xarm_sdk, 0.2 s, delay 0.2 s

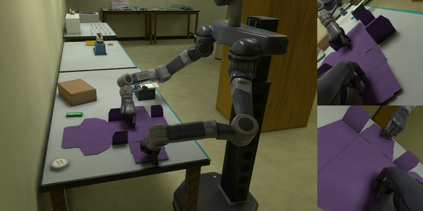R 517 -39 -1, 1 1 -100, -2 100 1, 29, tips 16 17 107, 16 77 108, 6 44 74, -10 40 66, -21 39 59. L 469 268 0, 0 -12 -99, -2 99 -12, 29, tips 16 -16 107, 16 -77 107, 6 -43 75, -10 -40 66, -21 -39 59. Base. Camera 677 1198 677, -22 -89 -41, -97 23 2
right.set_servo_cartesian([517.4, -39.1, -0.8, 179.5, 0.3, -178.9])
right.set_gripper_position(255)
right.move_thumb(16.0, 16.8, 106.6)
right.move_index(15.9, 77.5, 107.6)
right.move_middle(5.9, 43.7, 73.9)
right.move_ring(-9.9, 40.2, 65.7)
right.move_little(-21.2, 39.3, 59.2)
left.set_servo_cartesian([468.9, 267.8, -0.4, -173.3, 0.1, -179.0])
left.set_gripper_position(260)
left.move_thumb(16.1, -16.0, 106.8)
left.move_index(16.4, -77.3, 107.2)
left.move_middle(6.0, -43.4, 74.7)
left.move_ring(-9.8, -40.1, 66.4)
left.move_little(-21.0, -38.8, 59.3)
base.move(0.0, 0.0, 0.0)

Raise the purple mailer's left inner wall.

right.set_servo_cartesian([517.1, -39.6, -8.3, 180.0, 0.1, -178.9])
right.set_gripper_position(280)
right.move_thumb(16.1, 15.1, 106.7)
right.move_index(14.9, 80.5, 109.6)
right.move_middle(5.8, 43.7, 73.8)
right.move_ring(-10.0, 40.5, 66.4)
right.move_little(-21.0, 39.2, 59.2)
left.set_servo_cartesian([469.1, 263.8, 8.5, -163.2, 0.1, -178.8])
left.set_gripper_position(251)
left.move_thumb(16.2, -16.9, 106.5)
left.move_middle(6.0, -43.9, 74.2)
left.move_ring(-9.8, -40.2, 66.5)
left.move_little(-21.3, -38.7, 59.9)
base.move(0.0, -0.1, 0.0)
